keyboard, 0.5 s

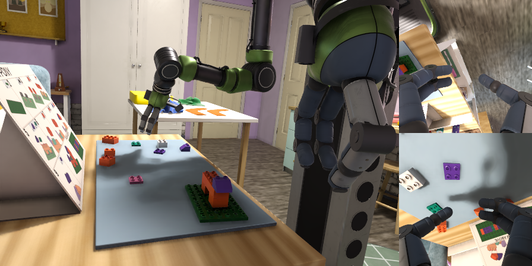R -157 202 891, -28 95 -12, -1 -13 -99, 42, tips 0 -30 129, 12 30 130, -12 29 130. L 125 87 248, 0 100 -1, -10 -1 -99, 43, tips 0 31 129, 12 -30 131, -12 -30 130. Base. Camera 278, 2 21 98, 100 -7 0

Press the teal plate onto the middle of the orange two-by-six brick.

R> a34 f17 w59 i5 q13 l13
